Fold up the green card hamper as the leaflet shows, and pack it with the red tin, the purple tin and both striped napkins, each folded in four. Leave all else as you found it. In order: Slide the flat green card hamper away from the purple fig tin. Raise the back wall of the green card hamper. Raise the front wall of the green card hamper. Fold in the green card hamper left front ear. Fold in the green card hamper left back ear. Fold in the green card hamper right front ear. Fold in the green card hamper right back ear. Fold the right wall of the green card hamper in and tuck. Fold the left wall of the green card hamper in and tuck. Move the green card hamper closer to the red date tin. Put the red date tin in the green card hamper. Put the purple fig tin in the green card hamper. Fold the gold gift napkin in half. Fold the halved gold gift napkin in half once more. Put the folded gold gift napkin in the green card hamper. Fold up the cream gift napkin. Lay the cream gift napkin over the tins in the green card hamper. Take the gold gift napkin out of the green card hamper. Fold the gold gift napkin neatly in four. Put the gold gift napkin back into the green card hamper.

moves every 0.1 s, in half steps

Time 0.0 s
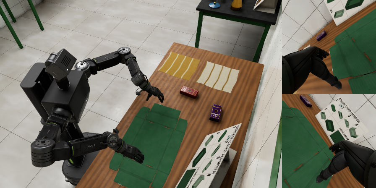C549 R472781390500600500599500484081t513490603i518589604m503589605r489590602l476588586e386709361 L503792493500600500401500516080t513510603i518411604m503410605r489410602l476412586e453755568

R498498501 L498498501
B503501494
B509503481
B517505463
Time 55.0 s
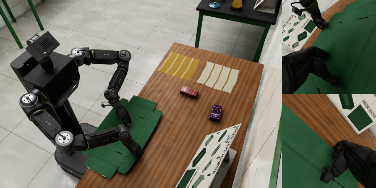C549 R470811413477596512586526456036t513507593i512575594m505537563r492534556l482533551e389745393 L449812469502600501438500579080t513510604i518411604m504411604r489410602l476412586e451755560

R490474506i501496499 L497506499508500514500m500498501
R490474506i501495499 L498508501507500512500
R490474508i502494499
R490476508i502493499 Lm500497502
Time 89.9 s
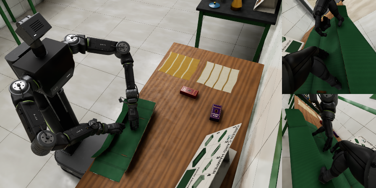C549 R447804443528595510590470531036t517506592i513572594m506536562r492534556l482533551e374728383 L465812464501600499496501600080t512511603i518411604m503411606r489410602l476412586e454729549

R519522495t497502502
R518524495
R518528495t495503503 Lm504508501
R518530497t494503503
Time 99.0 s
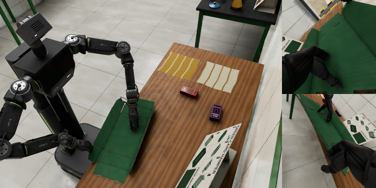C549 R400805414500600500599500516024t513516605i517555605m504550603r490555601l477560592e329719370 L465812464501600500497500600080t512511603i518411604m501409605r489410602l476412586e454729549

Rt500505500i500495500m499499502r500499502l500495500
Rt500506500i500496500m499499502r500496501l500495500 L495506504m503503501
Rt500506500i500495500m499499502r500495500l500494500
Rt499506500i500495500m500498502r500495500l500494500 Lm503504502
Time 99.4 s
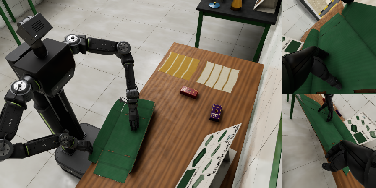C549 R400806414500600500599500516012t513523605i517549605m503546604r489552602l476554592e329720370 L466812465500600500497500600080t512511603i518411604m502409605r489410602l476412586e454729549

Rt499506500i500495500m500497501r500494500l500494500 Lm503504502
R499500498t500506500i500495500m500496501r500494500l501494500
R503498492t500506500i500495500m500497500r500494499l501494500 Lm503504501
R510496481t500506500i500496500r500493499l500495500 Lm503505501
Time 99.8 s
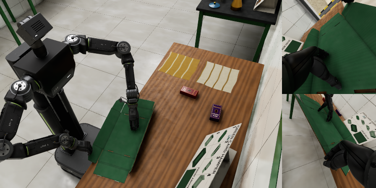C549 R401806413500600500599500516000t513530605i518544606m503542605r489546602l477546592e329720370 L466812465500600500496500600080t512511603i518411604m503409605r489410602l476412586e454729549

R519494471t500506500
R528492466t500506500
R538490464t500505498i500497499m500501501 Lm502505501
R545490466t500507497i500496498m500502501e531484497
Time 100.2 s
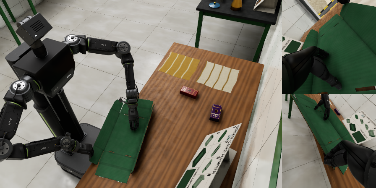C549 R405804408500600500599500516000t513533605i518542605m504538603r489542602l476544592e330718369 L465812464500600501497499600080t512511603i518411604m504410605r489410602l476412586e454729549

R551488470t500507497m500502501e537482496
R555488477t501513496i499494498m500501501e547486499
R556488485t501513496r501499500e551486500
R559488492
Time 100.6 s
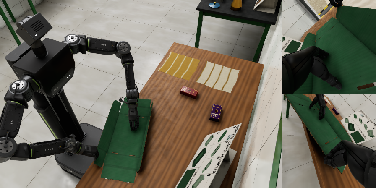C549 R413802404500600500599500516000t512534605i517540605m504538603r490542602l476544592e337715369 L465812464500600501497499600080t512511603i518411604m504412605r489410602l476412586e454729549

R560488500t501506498i500498499m500502501r500499500
R561490509t501505498m500503501 Lm501501501
R560490516
R556492523t501508497 Lm501499501
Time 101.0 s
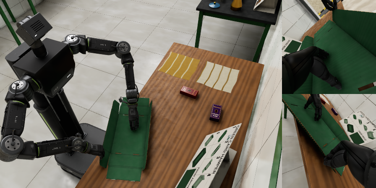C549 R422800404500600500599500516000t512531605i517537604m504536602r489542602l476544592e345714370 L465812465500600501497499600080t512511603i518411604m503414605r489410602l476412586e454729549

R553494531t501510497
R551496538i500501500 Lm502498501
R546500547502500499500t501512497 Lm502497501
R542504553t501512496i500501500 Lm502496501
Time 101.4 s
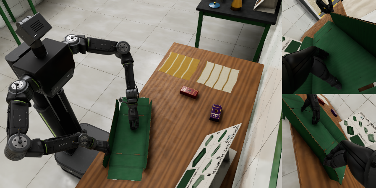C549 R430798409500600500599500516000t513531605i517538604m504532599r489542602l476544592e353714371 L465812465501600501496499600080t512511603i518411604m503414606r489410602l476412586e454729549

R533506558t501513496i500499500m499507506
R526510561t501513496m499508506e545518517 Lm502495500
R518512564t501514495i500497498m499507505r501497499 Lm502495500
R511512567t500512496i499496499m499508505 Lm502494499
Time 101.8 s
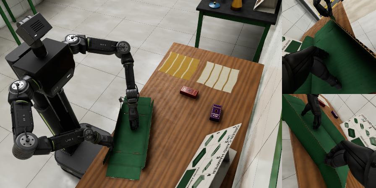C549 R434798417501600500599499515000t513534605i518541605m504532599r489544603l476544592e360716373 L465812465501600500497500600080t512511603i518411604m504413606r489410602l476412586e454729549

R502512566t500513495i499495498m499507504 Lm501493499
R496512562t501513495i499494498
R492512557 Lm501494500
R490510547 Lm501494500
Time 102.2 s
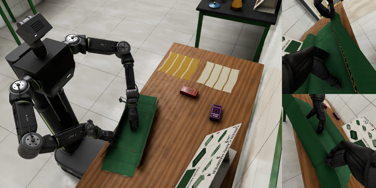C549 R434799426501600500599500515000t513535604i518542605m504533600r489543603l476544592e363719375 L465812465500600501497499600080t512511603i518411604m504410605r489410602l476412586e454729549

R489510538t501511496 Lm500495500
R489510532
R492510524
R494510517
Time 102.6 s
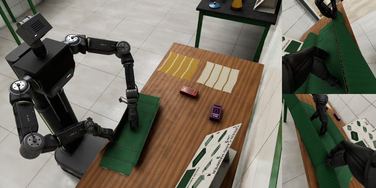C549 R433799429501600500599499515000t513535604i518542605m504533600r489543603l476544592e364721376 L465812465500600501497499600080t512511603i518411604m503409605r489410602l476412586e454729549

hold
Lm501497500
hold
hold
Lm500498499
hold
Lm500498500
hold
hold
Lm501499501
hold
hold
hold
hold
hold
hold
Lm501499501
hold
Lm501500501
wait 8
Lm500501500
hold
hold
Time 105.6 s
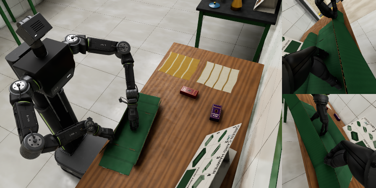C549 R433799430501600500599499515000t513535604i518542605m504534600r489543603l476544592e364721376 L465812464500600501497499600080t512511603i518411604m503410605r489410602l476412586e454729549

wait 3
R487506509
R477504513 Lm501501501
R467502515
R461500515
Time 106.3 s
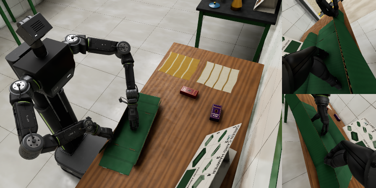C549 R431799430501600500599499515000t513535604i518542605m504534600r489543603l476544592e363721376 L465812465500600501497499600080t512511603i518411604m503410605r489410602l476412586e454729549

R454504515
R453506516e481506495
R455510517
R457512517
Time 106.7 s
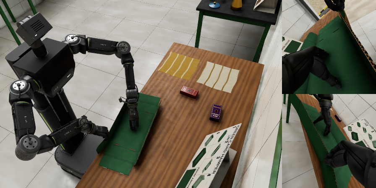C549 R425798432501600500599499516000t513535604i518542605m504534600r489543603l476544592e359722374 L465812465500600501497499600080t512511603i518411604m503409605r489410602l476412586e454729549

R461512515 Lm501502501
R465510514
R470510511 Lm500503502
R475510507
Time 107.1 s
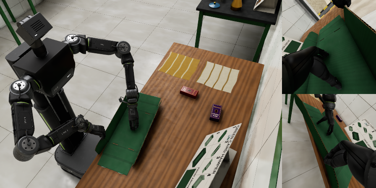C549 R419799435501600500599499516000t513535604i518542605m504534600r489545604l476544592e357724374 L465812465500600501497499600080t512511603i518411604m505409605r489410602l476412586e454729549

Lm498503502
hold
Rt500507498i500496499m500505504r500497498 Lm497503501
hold
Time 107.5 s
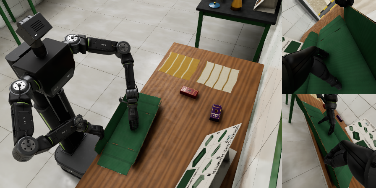C549 R418799435500600500599499516000t513535604i518542605m504535601r489544603l476544592e356724374 L465812465500600500497500600080t512511603i518411604m505410606r489410602l476412586e454729549

Lm497503501
Rt500505498i499498499m499506503 Lm496503501
Rr501499500
hold
R498504501t500508497i500497499m500505503r501498499
Ri500497499
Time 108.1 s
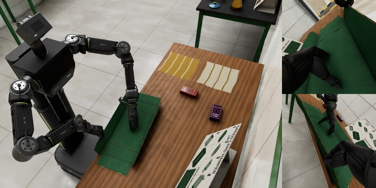C549 R417799435500600500599500516000t513534605i518541605m504535601r489543603l476544592e356724374 L465812465500600500498500600080t512511603i518411604m504410606r489410602l476412586e454729549

Lm496503500
Rt500509497
R499500503r500499499
R499490503
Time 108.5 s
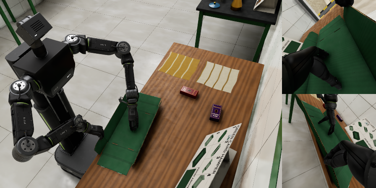C549 R417799435500600500599500516000t513534604i518541605m504535601r489543602l476544592e356724374 L465812464500600501498499600080t512511603i518411604m502410605r489410602l476412586e454729549

R499478503
R498468501
R498464501t501509497i499495498m500502502 Lm498503502
R500466500t501510496
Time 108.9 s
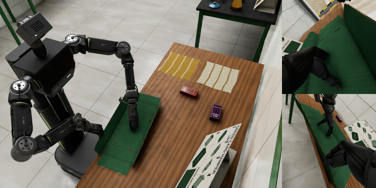C549 R417795435500600500599500516000t513535604i518541605m504537603r490542601l476544592e355722373 L465812464500600501498499600080t512511603i518411604m502410605r489410602l476412586e454729549

R500470500t501511496i499494498e503476497 Lm499503502
Rm500502501e504484499
hold
R499496503
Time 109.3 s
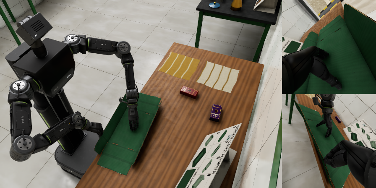C549 R417792435500600500599500516000t513535604i518542605m504537603r490542601l476544592e355720373 L465812465500600500497500600080t512511603i518411604m503410605r489410602l476412586e454729549

Rt501511496
Lm499503501
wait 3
R503500501499504498500t501506498i500498499m499506503r500504502l499503501
R506498504499510498500t500485502i501518503m499524506r499518504l497517502
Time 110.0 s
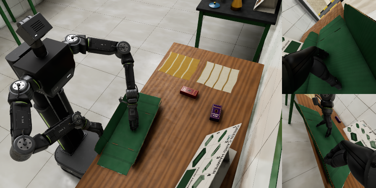C549 R417792435501600500599499515000t513535604i518542605m504540604r489545603l476546593e355720373 L465812464500600500497500600080t512511603i518411604m503410605r489410602l476412586e454729549

R511498506500518496500t500462501i502539501m499544504r499537503l498535498
R514496509500524496500t500456499i502541500m500543500r500538500l500534495
R517496511500528494500i499528497r501526497l503524493
R520496512499530492500i498517496m500513497r501514497
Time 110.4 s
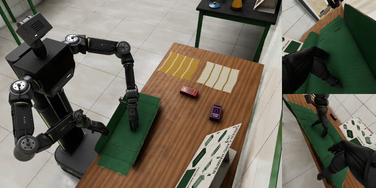C549 R420791436503600500600497502079t512492604i519582606m503586606r489585604l475583588e358722374 L465812464500600500497500600080t512511603i518411604m503410605r489410602l476412586e454729549

R520496512499530492500m500505499r500507498l502507496
R519496510499528492500
R516496509500526494500r500501499
R512498508500522494500
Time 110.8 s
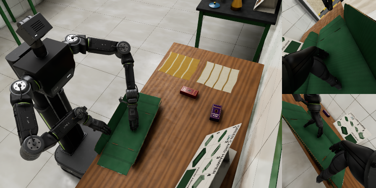C549 R423791438507600499599493487081t512490603i517589604m503590605r489590602l477587586e362727376 L465812464500600500497500600080t512511603i518411604m503410605r489410602l476412586e454729549

R509498507500518496500
R508498505500512496500e517506511
R503500503499508498500
hold
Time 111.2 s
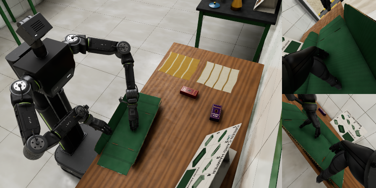C549 R424790438509600499598491480081t512490603i517589604m503590605r489590602l477587586e364728378 L465812465500600500497500600080t512511603i518411604m503410605r489410602l476412586e454729549

R501500502
Lm499503501
hold
hold
R502508506499502498500t500507501i500497501m500497500r500497500l500498501
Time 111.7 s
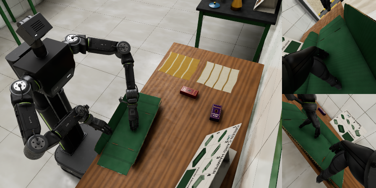C549 R424790438509600498597491479081t512490603i517589604m503590605r489590602l477587586e365728378 L465812465500600500497500600080t512511603i518411604m503410605r489410602l476412586e454729549

R507516512498506494500t500508501i500495501m500495500r500494500l500496502
R512528521498512490500l500496502
R515534527498514488500i500495500m500496500r500495500l499498501e532540533
R516538535497514486500m500496500e563514540
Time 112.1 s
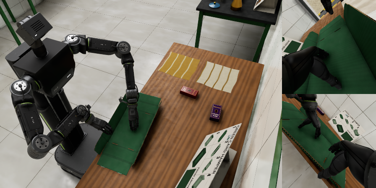C549 R426794441512599497596487475073t513498604i517583605m503585605r489584602l477580590e368733381 L465812465500600500497500600080t512511603i518411604m503410605r489410602l476412586e454729549

R515538539498514488500t500507501i500497501m500499500e633432567
R512538538498512490500t500500501i501500500m500498500e680370606
R514532520496514489500t500499500e688340642
R513524501492514490500e645368643
